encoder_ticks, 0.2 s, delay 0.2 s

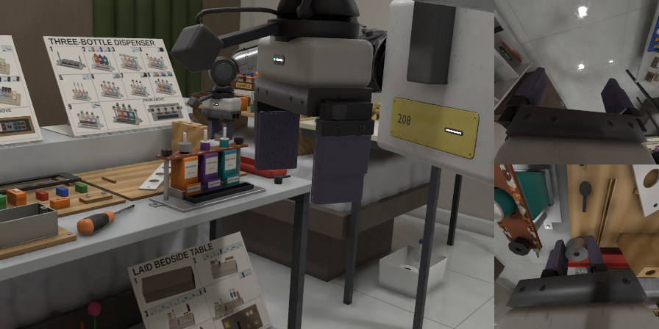R joints 66 116 -87 103 96 -70 -49, 206 -686 124, 0 1 -100, 58 -81 -1, 33. L joints 108 59 -95 101 101 -98 42, 506 347 294, 0 0 -100, 0 -100 0, 94. Torso joints 293. Base. Camera 719 740 400, -37 -90 -23, -93 38 4
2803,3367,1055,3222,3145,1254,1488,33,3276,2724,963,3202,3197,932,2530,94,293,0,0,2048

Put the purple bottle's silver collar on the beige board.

2793,3303,899,3152,3130,1420,1589,0,3275,2724,963,3203,3196,933,2531,94,294,0,0,2048
